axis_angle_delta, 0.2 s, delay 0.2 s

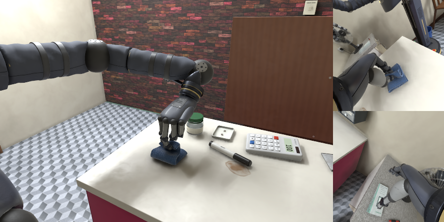R 562 78 240, 0 0 -100, 100 0 0, 96, tips 15 -12 123, 21 106 124, 4 106 125, -13 107 122, -28 104 102. L 379 536 35, -3 -17 -98, 14 97 -17, 2, tips 14 -34 124, 21 -51 126, 6 -50 126, -10 -43 56, -22 -42 51. Camera 654 75 376, -47 78 -41, 86 51 -2

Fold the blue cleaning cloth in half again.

right position: 0.0 0.0 0.0
left position: 0.0 0.8 0.0; rotation: 0.01 0.42 -0.91 0.1; gripper: 4.5; thumb: 0.1 1.7 0.0; index: 0.4 -2.6 -0.1; middle: 0.0 -2.7 -0.2; ring: 0.0 0.2 0.6; little: 0.0 0.2 0.5
